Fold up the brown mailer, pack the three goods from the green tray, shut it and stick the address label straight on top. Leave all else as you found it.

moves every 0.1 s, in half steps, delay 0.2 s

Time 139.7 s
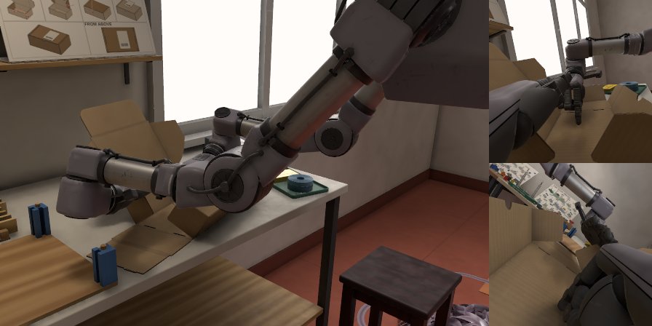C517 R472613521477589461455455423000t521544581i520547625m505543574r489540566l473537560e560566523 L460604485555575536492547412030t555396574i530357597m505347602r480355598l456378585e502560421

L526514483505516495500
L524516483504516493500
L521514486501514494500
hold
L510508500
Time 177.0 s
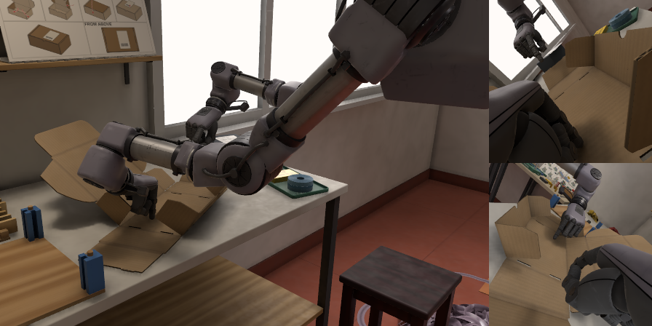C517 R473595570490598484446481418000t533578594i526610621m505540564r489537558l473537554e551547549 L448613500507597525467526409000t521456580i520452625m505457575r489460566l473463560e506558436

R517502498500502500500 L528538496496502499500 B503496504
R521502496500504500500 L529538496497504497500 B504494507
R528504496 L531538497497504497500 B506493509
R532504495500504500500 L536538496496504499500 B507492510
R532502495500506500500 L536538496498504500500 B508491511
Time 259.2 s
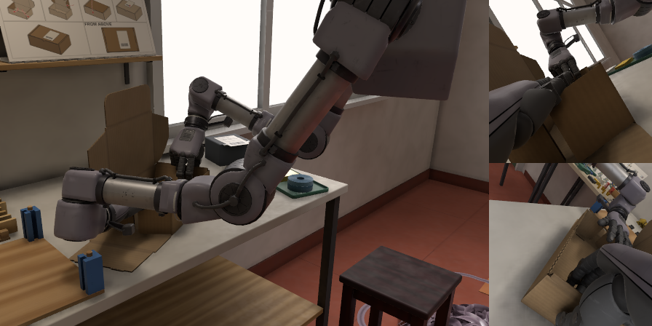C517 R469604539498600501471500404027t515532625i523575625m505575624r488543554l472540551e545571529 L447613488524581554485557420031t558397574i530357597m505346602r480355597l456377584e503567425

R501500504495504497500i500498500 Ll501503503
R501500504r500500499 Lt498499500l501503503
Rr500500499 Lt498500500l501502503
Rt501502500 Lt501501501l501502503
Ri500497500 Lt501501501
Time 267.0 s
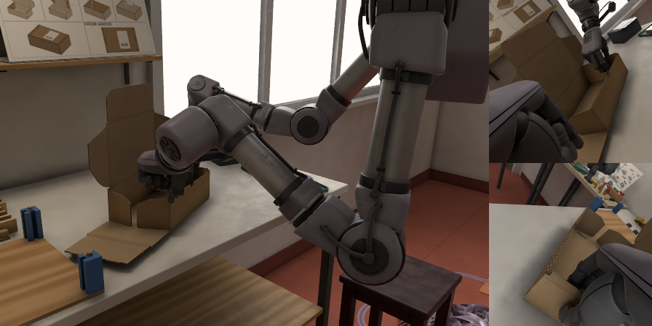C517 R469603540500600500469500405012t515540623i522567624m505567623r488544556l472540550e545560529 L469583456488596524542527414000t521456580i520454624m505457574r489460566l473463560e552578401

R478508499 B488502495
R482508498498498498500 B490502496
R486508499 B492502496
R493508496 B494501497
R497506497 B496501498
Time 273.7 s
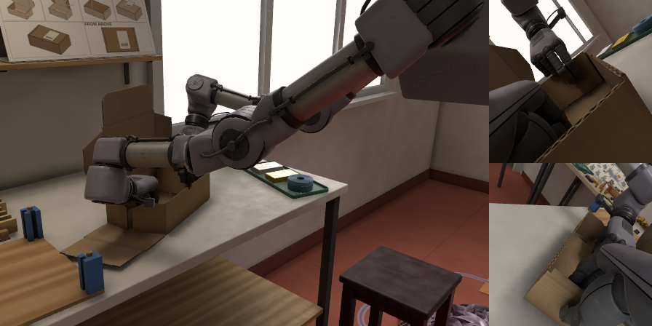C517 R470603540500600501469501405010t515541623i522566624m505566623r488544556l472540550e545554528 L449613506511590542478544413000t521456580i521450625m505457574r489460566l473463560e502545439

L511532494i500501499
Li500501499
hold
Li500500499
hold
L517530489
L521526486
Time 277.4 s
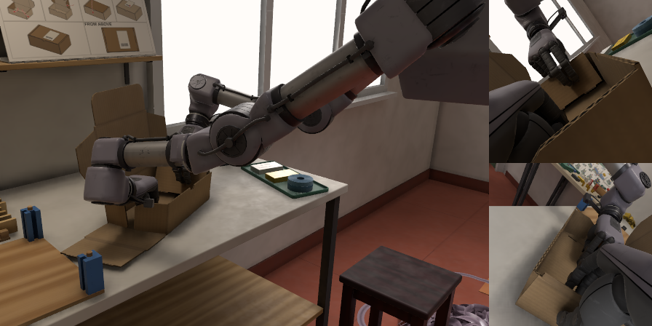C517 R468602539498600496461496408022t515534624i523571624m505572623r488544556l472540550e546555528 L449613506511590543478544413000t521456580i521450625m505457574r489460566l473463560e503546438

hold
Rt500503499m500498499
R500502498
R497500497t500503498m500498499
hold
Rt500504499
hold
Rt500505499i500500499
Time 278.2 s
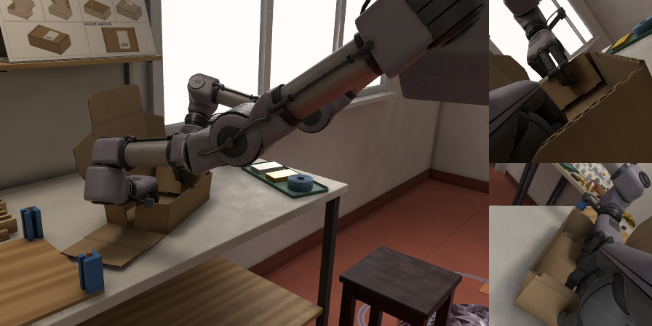C517 R467602539498600496461496408022t515534623i523571624m505571623r488544556l472540550e546554528 L449613506511590543478544413000t521456580i521450625m505457574r489460566l473463560e503546438

R500502498502500498500t500500499i500504500m500502500r500499502l500499502
R499504494514500493500t500493500i501506501m500505502r500497505l501498505
R498506489525502489500t500489501i501506501m500506502r500497506l501498506
R501508488530502486500t500488501i500502501m500505502r500498506l500499505
R503512488532500486500t500494501m500504501r500499504l500500504
R502528492530500486500i500498500m500502501r500499503
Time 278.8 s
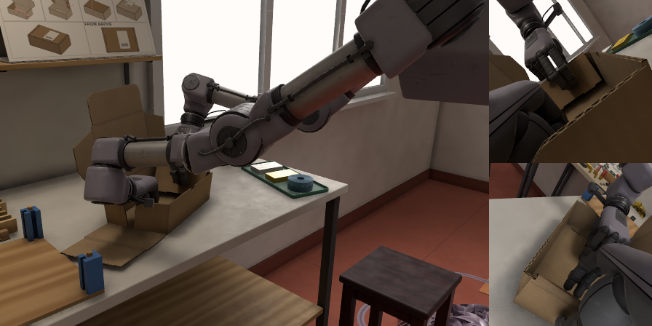C517 R467603538505599512461513409038t515524624i523577625m505578625r489541563l473538557e543552522 L449613506511590543478544413000t521456580i521450625m505457574r489460566l473463560e503546438

R503542497527500488500
R506532501518498492500i500498500
R509518506r500500502
Rm500499500
Ri500500501m500498500 L510530490
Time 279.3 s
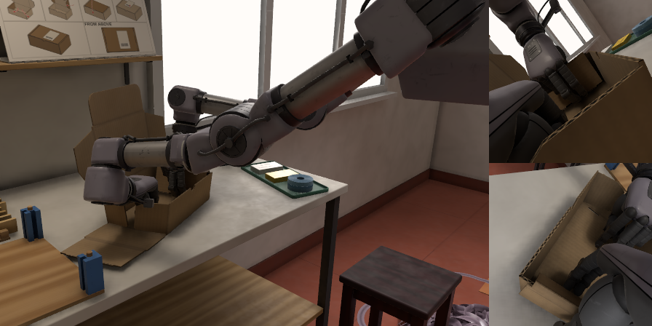C517 R466608538513594530463533413041t515522624i523576625m505580626r489540565l473538559e539550516 L449613506511590543478544413000t521456580i521449626m505457574r489460566l473463560e503546438

R511510506t500504500i500500501m500499499
R510512508500502498500i500500499
Ri500499499
Rt500503500
Rt501505499i500496500m500496500r500500501
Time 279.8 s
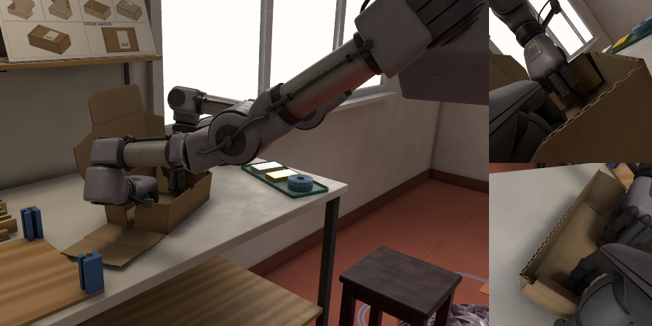C517 R466608538513594531463534413038t515526624i523578625m505580625r489541564l473538559e540550516 L449613506511590543478544413000t521456580i521449626m505457574r489460566l473463560e502546438

Ri500495500r500499500l500500499
Rt501505499i500494500m500495499r500500499l500500498
Rt500505499m500495499
Rt500506499i500494500r500500499
Rt500507498m500495499r500499499l500500499
Rt501507498i500494499m500495499 Li499508496
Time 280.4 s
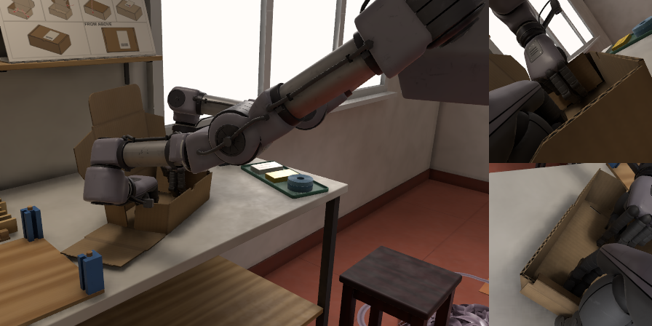C517 R467609538513594531463533413032t515529623i523576625m505577625r488542563l473538557e539550516 L449613506511590543478544413000t521456580i521449626m505457574r489460566l473463560e502546438

Rt501508498i500493499m500494499r500499498l500500499
Rt501510498i499492499m500493499
Rt501512497i499491498m500492498l500500499
hold
Rt501514496i499490498m500491497r500499498 Li499509496
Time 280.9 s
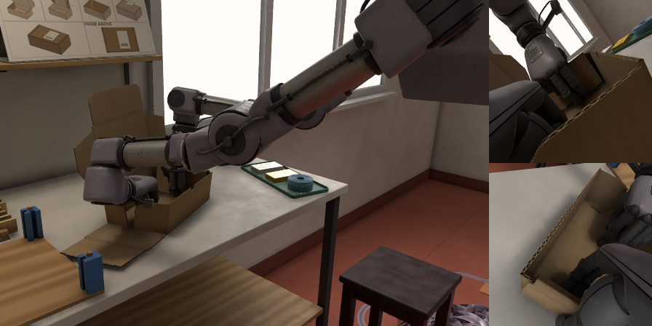C517 R467609538513594531464533413030t515530623i523574625m505576625r488542562l473538556e539550516 L449613506511590543478544413000t521456580i521449626m505457574r489460566l473463560e502546438

hold
Rt502516496m500491498l500501499
Rt502517495i499489498
hold
Rt502519494i499488498m500490497r500499498l500500499
hold
Rt502521493i499487497m500489497 Li499509496
Rt503522492i499486497m500488497
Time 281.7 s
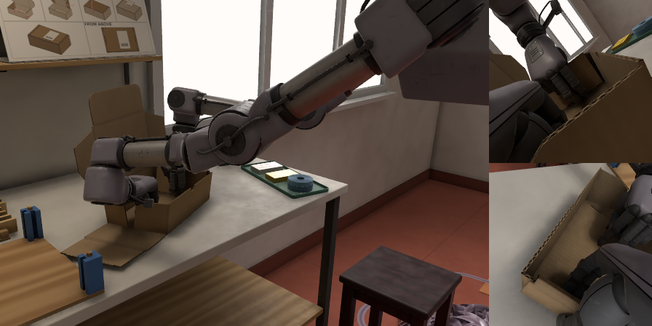C517 R467609538513594531464534413027t514531623i523573625m505574624r488543561l473539554e539550516 L449613506511590543478544413000t521456580i521450626m505457574r489460566l473463560e502546438

Li499509496
Rt503524491i499485496r500499498 Li499509496
Rm500488496r500500498l500501499
Rt503525490i499485496m500487496
Rt503526489i499484496 Li499509496
Rt504528489i499483496m500485495 Li499509496
Li499509496
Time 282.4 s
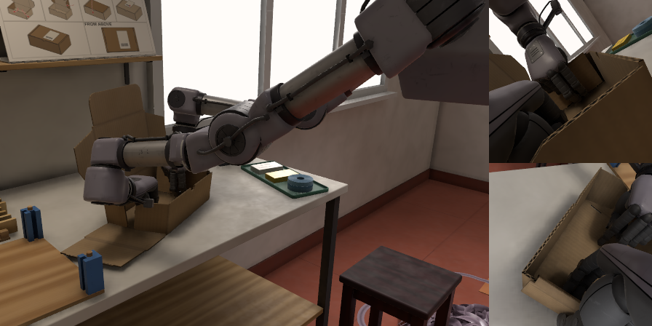C517 R467609539513594531464534413025t514532623i523572625m505573624r488543559l472540553e539550516 L449613506511590543478544413000t521456580i521450625m505457574r489460566l473463560e502546438

Rt504529488i499482496m500484495r500499499l500500499
Rt504530487i499481495
Rt505531486m500484494 Li499509496
Li499509496
Rt505533485i499480494m500483494r500500498 Li499509496
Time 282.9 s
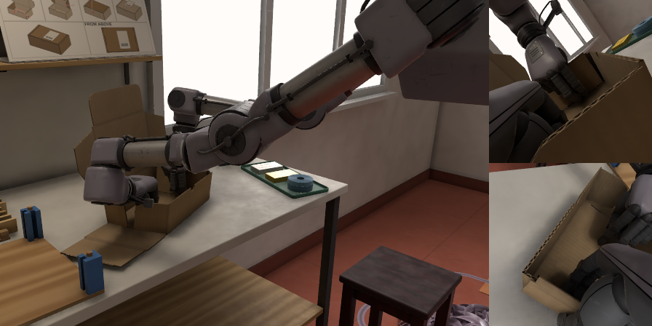C517 R467609539513594531464534413023t514533623i523571625m505572624r488544559l472540552e540550516 L449613506511590543478544413000t521456580i521450625m505457574r489460566l473463560e502546438

Li499509496
Rt505534483i498479493m500483493l500500499 Li499509496
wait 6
R504502499500500500500
hold
hold
hold
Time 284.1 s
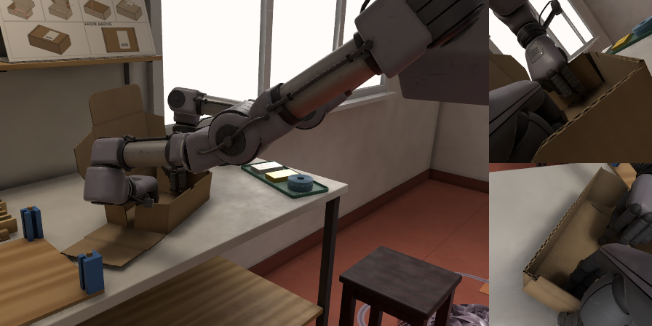C517 R467609539513594531464534413022t514534623i523571625m505571624r488544558l472540551e539550516 L449613506511590543478544413000t521456580i521451625m505457574r489460566l473463560e502546439

R502502498500500500500
Li499508497
hold
Li499507497
Rt504525490i499485496m500488496r500499499
Rt501507498i500496499m500496499r500499500
Rt500499500i500501500m500501500r500500501
R504502499r500501500
hold
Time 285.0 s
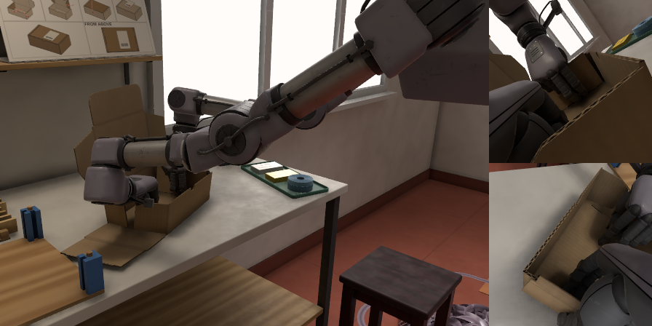C517 R467609539513594531464534413026t514532623i523572625m505573624r488544558l472540551e539550516 L449613506511590543478544413000t521456580i521450625m505457574r489460566l473463560e502546438

Rt500501500i500499500m500499500
R506504501t500500499i500501500m500501500
R508506510t500500499
R513506517500502500500
R513506517r500499500
R511508515t501496502i500501500m500502501r501495509l501498509
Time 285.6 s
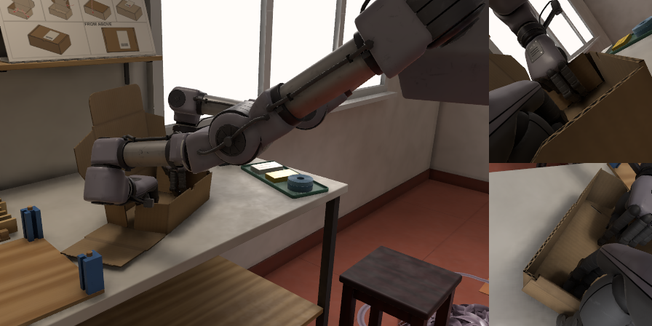C517 R467609539512594531464533413029t514531622i523575625m505575624r488545558l472540551e540550516 L449613506511590543478544413000t521456580i521449626m505457574r489460566l473463560e502546439

R508508508t501498502
R508510502 Li499510496
Rt500503500r500498505 Li499510496
Rt500499500
R509510506t501515495i499492499m500492498r500499501l500500498 Li499509496
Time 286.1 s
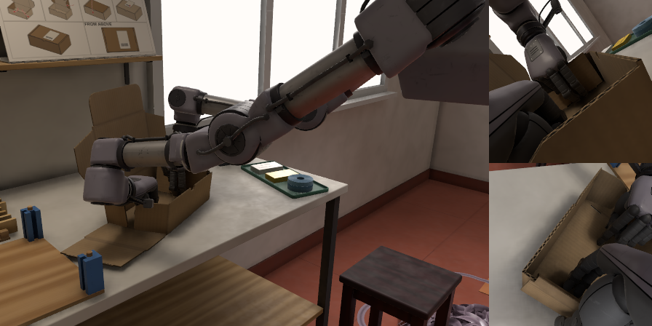C517 R467608539512594532464534413033t515528624i523576625m505577625r489541563l473538560e540550515 L449613506511590543478544413000t521456580i521449626m505457574r489460566l473463560e502546438

Rt503530488i499484497m500485496r500499499
Rt505538481i498480495m500481494r500501498l500500497
Ri499485496m500486495r500501498 Li499509496
Rt506536481i499487496m500487496r500501498l500500498
Rr500500498l500500498
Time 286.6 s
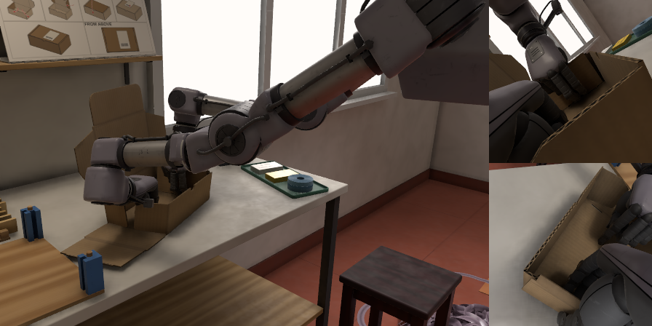C517 R467609539513594532464535413015t515536622i522565624m505567623r488544562l473538557e540550516 L449613506511590543478544413000t521456580i521450625m505457574r489460566l473463560e502546439

Rr500500498
Rl500500498
Rl500500498
hold
Rm500488495l500500498 Li499508496
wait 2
Rl500501498
Li499508497
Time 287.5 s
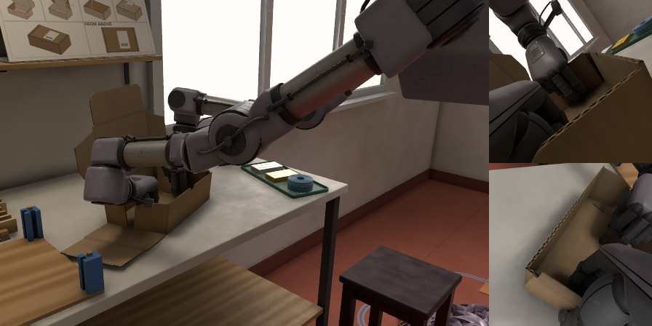C517 R467609540513594532464535413013t515537622i522564623m505566623r488546561l472541553e540550516 L449613506511590543478544413000t521456580i521450625m505457574r489460566l473463560e502546438

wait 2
R504502499500500500500
Li499508497
Rt505534482l500500498
hold
Rt504528487i499490497m500490496r500499499l500500499
Rt502511496i500496499m500496499r500500499l500500501
Rt500499500i500501500m500501500r500500501
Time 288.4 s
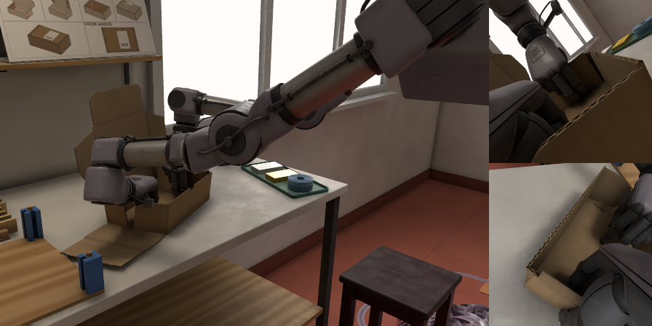C517 R467609540513594533465535413013t515537622i522565624m505567623r488546561l472541552e539550516 L449613506511590543478544413000t521456580i521450625m505457574r489460566l473463560e502546438

Rr500500501
Rm500501500r500500501
R504504499t500500499i500499500
R504502499i500501500m500501500r500500499
R504492499494504501500m500501500
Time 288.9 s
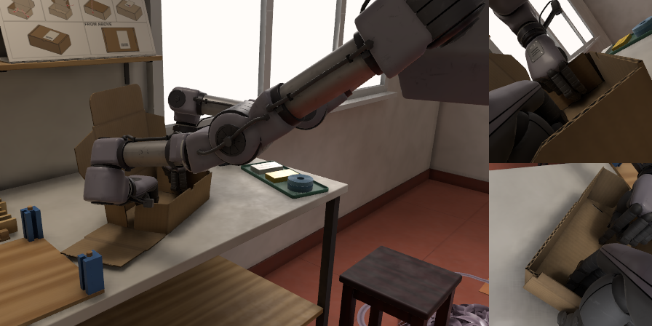C517 R467609539513594532464534413019t515534622i522568624m505569623r488546561l472541553e540550516 L449613506511590543478544413000t521456580i521450625m505457574r489460566l473463560e502546438

R507480497491504502500m500501500
R505470497491502502500
R503468497489500504500t501495502i500503501m500503502r501494505l501497506
R502478500484500507500t501500501i500500501m500499501
R503494503479500510500t501508499i500496500m500496500r500496501l500498502
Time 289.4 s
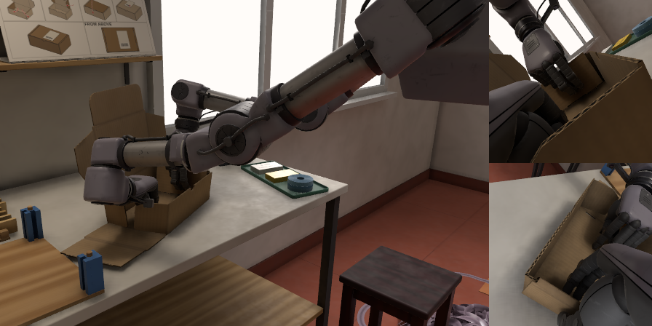C517 R467603539511596525462527412024t515532623i523570625m505572624r488544562l472540554e541551517 L449613506511590543478544413000t521456580i521450625m505457574r489460566l473463560e502546438

R505500505476500509500t501507498i500496499r500500497l500500498
R507502506473500511500t500504499i500496499
R505502503473500511500t500503499m500497499r500500497l500500498
R507504504475500511500t500505499i500497500m500496499r500500497l500500498
R505506503484500507500t501507499i500496500r500501498l500501498
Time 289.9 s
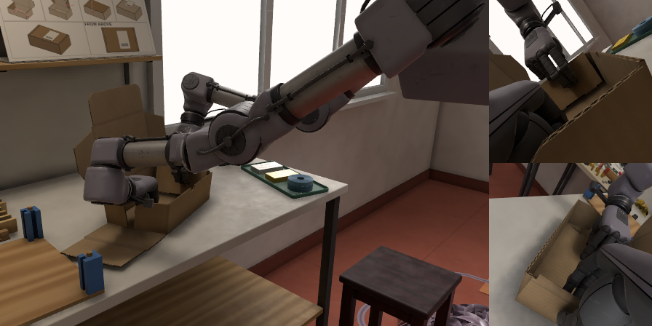C517 R467602539502600503461504408020t515534623i522568625m505569625r489541561l473538555e544553526 L449613506511590543478544413000t521456580i521450625m505457574r489460566l473463560e502546438

R505510503t501507498m500496499r500501500l500501500 Li499508496
Rt501507498i500494499m500494499r500500501
R504508499t501508497i500493498m500494498
Rt500508497m500493498
Rt501510497i500493498
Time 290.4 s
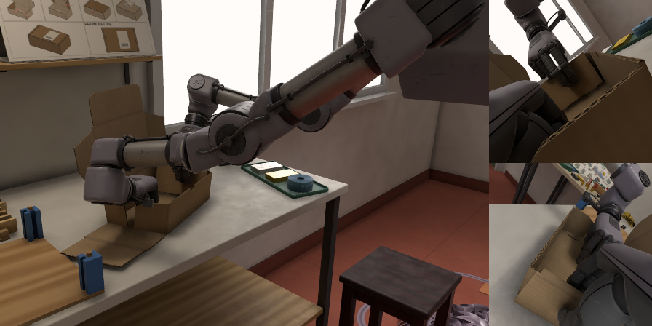C517 R467603540498600496461496408014t516538622i522566625m505567624r488541560l473539555e546554529 L449613506511590543478544413000t521456580i521450625m505457574r489460566l473463560e502546438

Rt501511497m500493498
Rt501512496i500493498
Rt501513495i499492498m500492497
Rt501514495i499491498m500491497
Rt501515495
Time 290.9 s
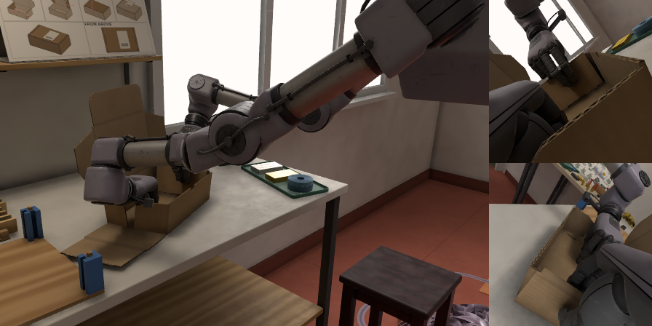C517 R467603540498600496461496408012t515538622i522565625m505566625r488541560l473539555e546554529 L449613506511590543478544413000t521456580i521450625m505457574r489460566l473463560e502546438

R505516497t502516494i499490497m500490496r500500499l500500499 Li499507497
R507526497t502518493i499489497m500490496r500501498l500500498
R509534496t502519493m500490496r500501498
R511542496t502517493i499491497m500492497r500500498l500501498
R511542496t502516494i499493498m500493498
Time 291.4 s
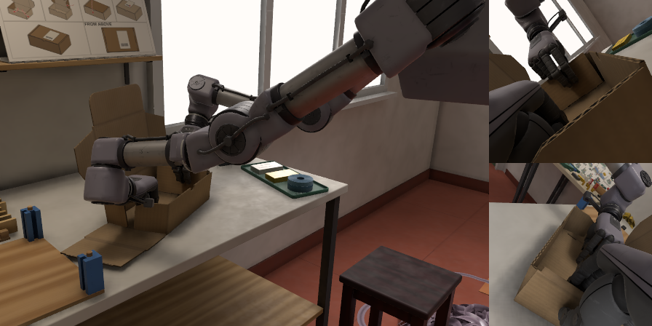C517 R467603540497600497462496408010t515538622i522563624m505564624r488544558l473539553e546554529 L449613506511590543478544413000t521456580i521451625m505457574r489460566l473463560e502545438

R513542497t502515495i500494499m500495499r500499499
Rt501515495i500495499l500501499
R513542499t501515495i500496499m500496499 Li499506497
Rt501515495
Rt501515495m500497499
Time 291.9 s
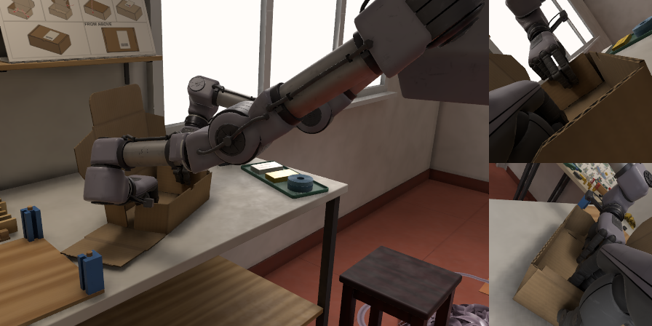C517 R467604540496600498462496407011t516536623i522562624m505562623r488544555l472541551e546554528 L449613506511590543478544413000t521456580i521450625m505457574r489460566l473463560e502546438

L511528488
hold
Rt501515495
Rt502518494i500495499m500496499
Rt503530486i499489496m500490496r500499501l500499501 Li499506497
R514542501t504536481i499485494m500487494l500499500
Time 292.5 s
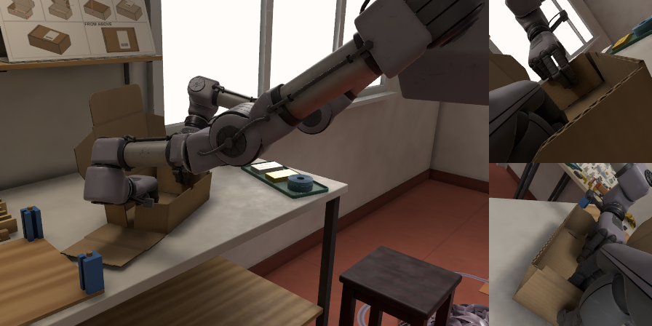C517 R467604539495600498462497407011t516535623i522562624m505562623r488544555l472541551e546555528 L449613506511590543478544413000t521456580i521450625m505457574r489460566l473463560e503546438

Rt505537481i499485494m500486494
R514542501493504492500t505537480
Rt505538479 Li500506497
Li500505497
Rl500501500
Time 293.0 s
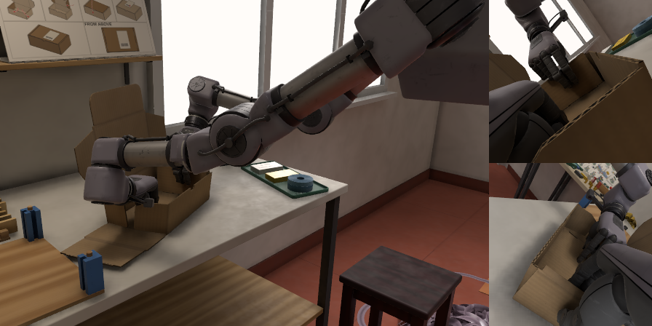C517 R467604540495600499463497407008t515536623i522559623m505560623r488544555l472540551e546555528 L449613506511590543478544413000t521456580i521450625m505457574r489460566l473463560e503546438

R515544499
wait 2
Rt504532484i499489496m500490495
Rt503525490i499493498m500494498r500499500l500500499
R514542501t502518494i500497499m500497499
Rt501515496i500498500m500499500
Rt501512496i500499500m500500499
R516544501t501511497i500501500m500501500
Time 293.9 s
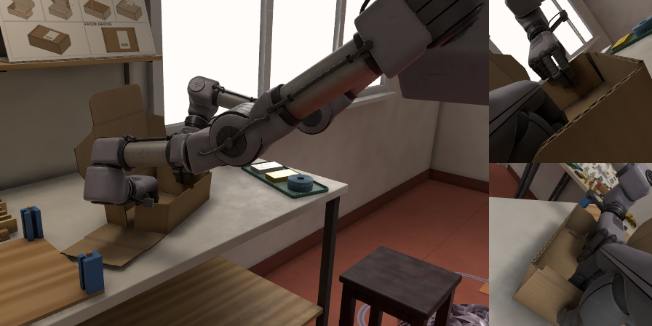C517 R467604539495600499463497407010t515535624i522560624m505560623r488543555l472541550e546555528 L449613506511590543478544413000t521456580i521450625m505457574r489460566l473463560e503546438

Rt501510497l500500501
Rt500509497m500501501
Rt500509498 L510530490
Rt500509498i500500501
Rt500509498
